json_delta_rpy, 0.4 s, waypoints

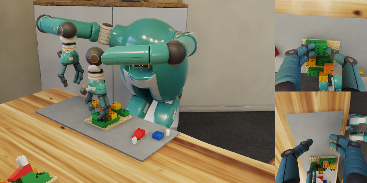R 483 -167 124, 0 0 -100, -98 17 0, 45, tips 0 -31 145, 12 30 147, -12 30 146. L 585 48 59, 0 1 -100, -17 -99 -1, 26, tips 0 22 145, 12 -21 146, -12 -21 146. Base. Camera 1433 666 552, -83 -43 -36, -47 88 3

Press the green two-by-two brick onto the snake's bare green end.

{"right": {"position": {"x": 0.2, "y": 0.2, "z": -0.2}, "thumb": {"thumb_x": 0.0, "thumb_y": -0.2, "thumb_z": 0.0}, "index": {"index_x": 0.0, "index_y": 0.2, "index_z": 0.0}, "middle": {"middle_x": 0.0, "middle_y": 0.2, "middle_z": 0.0}}, "left": {"position": {"x": 0.1, "y": -0.1, "z": -11.7}, "rotation": {"roll": 0.6, "pitch": 0.3, "yaw": 0.0}, "grip": 0.08, "thumb": {"thumb_x": 0.0, "thumb_y": -31.1, "thumb_z": -15.1}, "index": {"index_x": 0.0, "index_y": 24.1, "index_z": -9.0}, "middle": {"middle_x": 0.0, "middle_y": 25.1, "middle_z": -10.1}}}
